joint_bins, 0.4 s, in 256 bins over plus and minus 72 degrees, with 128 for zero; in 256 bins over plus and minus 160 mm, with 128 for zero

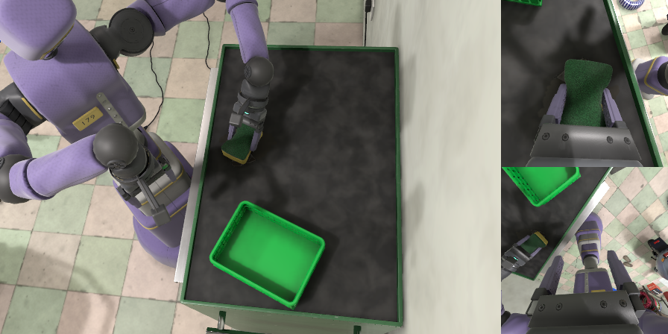R joints 117 7 -81 64 -73 110 -119, 378 1 1199, 0 0 -100, 0 -100 0, 68. L joints 54 90 -68 115 116 -49 122, 306 230 981, 23 -58 -78, -93 -38 0, 51. Torso joints 412. Camera 771 26 1950, -38 17 -91, 62 78 -11

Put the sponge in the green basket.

128 128 128 128 128 128 128 255 135 106 134 98 125 111 126 187 128
